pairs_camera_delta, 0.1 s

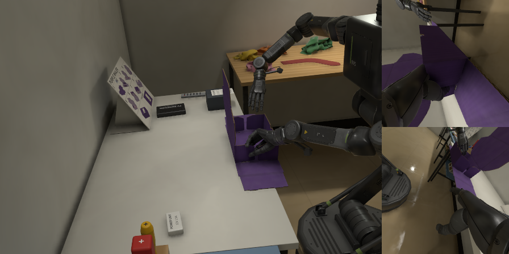R 367 -109 1809, 8 92 38, -29 38 -88, 96, tips 15 14 125, 26 134 107, 5 138 112, -17 135 105, -36 116 93. L 230 103 1318, -71 64 30, 2 44 -90, 0, tips 16 -46 122, 23 -58 127, 4 -57 126, -12 -57 121, -26 -41 105. Base. Camera 1546, -10 -89 -45

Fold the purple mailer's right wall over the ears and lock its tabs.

R: position x=-10 y=+33 z=-4 rotation rx=-1.1 ry=-0.6 rz=+0.3 grip=-1 thumb thumb_x=+0 thumb_y=+0 thumb_z=+0 index index_x=+1 index_y=+5 index_z=-5 middle middle_x=+0 middle_y=+3 middle_z=-2 ring ring_x=+0 ring_y=+2 ring_z=-1 little little_x=-1 little_y=+2 little_z=-2 | L: position x=+0 y=+4 z=+1 rotation rx=-1.1 ry=+0.4 rz=-0.3 thumb thumb_x=-1 thumb_y=-27 thumb_z=-15 index index_x=-4 index_y=+24 index_z=-11 middle middle_x=+1 middle_y=+14 middle_z=-8 ring ring_x=+0 ring_y=+3 ring_z=-1 little little_x=-6 little_y=-7 little_z=+4 | base forward=+0 left=+0 turn_left=+0.0
